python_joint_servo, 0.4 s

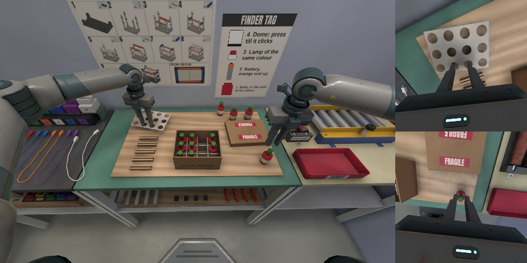R joints 86 58 -87 122 -92 91 -116, 508 -301 134, 0 0 -100, 0 -100 0, 23. L joints 87 37 -98 80 89 -80 31, 701 265 60, 1 0 -100, -22 -98 0, 38. Torso joints 690. Base. Head 0 48. Camera 135 -1 613, 67 0 -74, 0 -100 0
right.servo_j([1.501, 1.016, -1.511, 2.122, -1.606, 1.588, -2.033])
right.gripper.move(0.023)
left.servo_j([1.517, 0.640, -1.709, 1.394, 1.551, -1.389, 0.539])
left.gripper.move(0.038)
torso.move(0.690)
base.move(0.000, 0.000, 0.000)
head.move(0.000, 0.833)

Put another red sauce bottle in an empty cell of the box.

right.servo_j([1.481, 1.027, -1.523, 2.146, -1.628, 1.570, -2.020])
right.gripper.move(0.032)
